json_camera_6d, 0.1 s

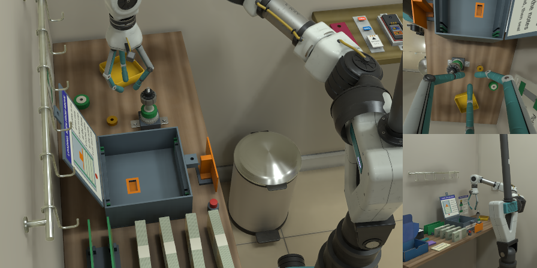R -188 -126 1562, -4 64 77, -97 -22 12, 28, tips 0 -21 199, 17 10 199, -18 10 199. Base. Camera 1276, 4 -64 -77
{"arm": {"position": [-0.188, -0.126, 1.562], "rotation": [-0.246, 0.739, -0.627, -0.968, -0.217, 0.125], "gripper": 0.028, "thumb": [0.000, -0.021, 0.199], "index": [0.017, 0.010, 0.199], "middle": [-0.018, 0.010, 0.199]}, "base": [0.000, 0.000, 0.000]}

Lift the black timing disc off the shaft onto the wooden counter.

{"arm": {"position": [-0.141, -0.125, 1.568], "rotation": [-0.247, 0.739, -0.627, -0.968, -0.213, 0.129], "gripper": 0.030, "thumb": [0.000, -0.022, 0.200], "index": [0.019, 0.011, 0.200], "middle": [-0.018, 0.011, 0.200]}, "base": [0.000, 0.000, 0.000]}
